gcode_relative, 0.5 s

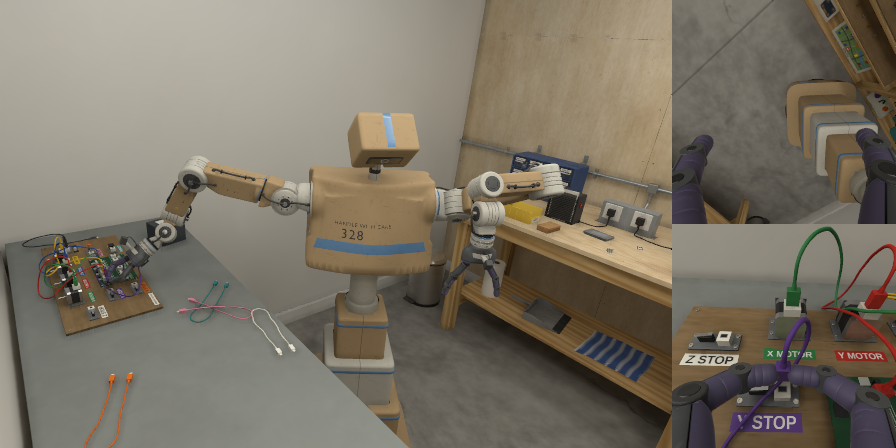R 104 -853 63, 47 -70 -53, -83 -56 1, 6, tips 0 -12 129, 0 11 130. L 313 262 195, 0 0 -100, 0 -100 0, 126, tips 0 75 146, 0 -74 147. Base. Camera 1358 -193 814, -92 5 -38, 3 100 6

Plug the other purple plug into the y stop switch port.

T1 G91 G1 X-4.3 Y-2.4 Z-14.3 A0.5 B0.1 C-0.5 S0.0
